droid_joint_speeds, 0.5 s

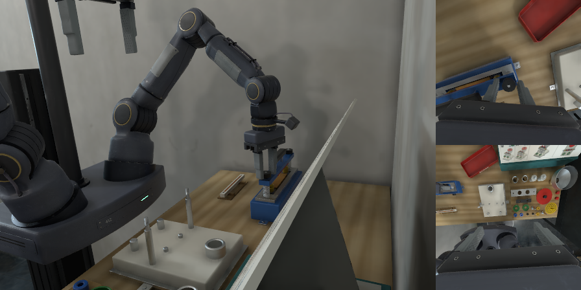R joints -36 5 -8 75 -18 108 23, 360 -182 478, 0 0 -100, 0 -100 0, 110. L joints 0 36 7 94 -30 56 -1, 500 193 139, 0 0 -100, -42 -91 0, 39. Torso joints 552. Base. Camera 764 -595 445, -44 86 -26, 90 44 -7

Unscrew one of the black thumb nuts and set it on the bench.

[0.00, 0.00, 0.00, 0.00, 0.00, 0.00, 0.00, 0.00, 0.29, 0.04, 0.42, 0.00, -0.27, 0.11, -1.90, 0.64, 0.000, 0.000, 0.000, 0.000]
